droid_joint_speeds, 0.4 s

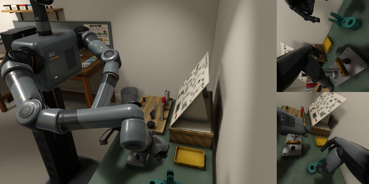R joints 53 43 -32 62 87 -77 -42, 683 -241 172, -12 5 -99, 50 86 -2, 32, tips 17 13 123, 27 80 125, 6 44 75, -13 40 67. L joints 83 -5 -98 58 50 -98 88, 570 -100 120, -5 54 -84, -98 -19 -7, 96, tips 17 12 122, 29 -106 123, 6 -105 125, -13 -40 67. Torso joints 708. Base. Camera 866 -736 742, -36 80 -48, 92 39 -4

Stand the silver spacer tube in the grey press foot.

[0.00, 0.00, 0.00, 0.00, 0.00, 0.00, 0.00, 0.66, 0.000, 0.000, 0.000, 0.000, 0.000, 0.000, 0.000, 0.000, 0.000, 0.000, 0.000, 0.000, 0.04, 0.14, 0.12, 0.19, -0.02, -0.05, 0.10, 0.23, 0.000, -0.038, 0.002, -0.004, 0.043, 0.002, 0.000, 0.040, 0.000, 0.000, 0.000, 0.000, 0.000, 0.000, 0.000, 0.000]
